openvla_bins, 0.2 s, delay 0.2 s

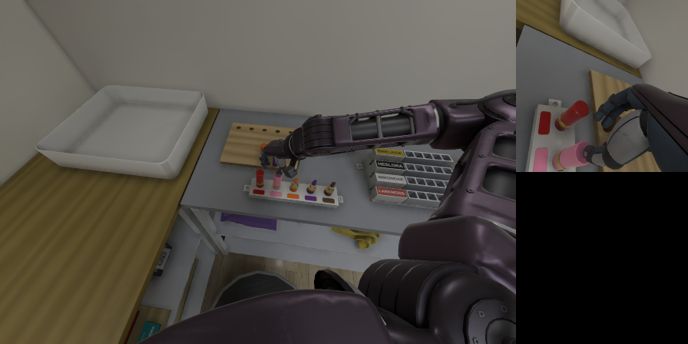R 43 -12 536, 1 58 81, -73 -55 40, 31, tips 12 18 104, 20 62 105, 5 62 105, -8 34 55, -18 33 50. Head -14 54. Camera 527, 0 -58 -81

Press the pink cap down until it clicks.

126 115 131 128 128 128 104 128 128 128 128 128 128 128 128 128 128 128 128 128 128 128 128 128
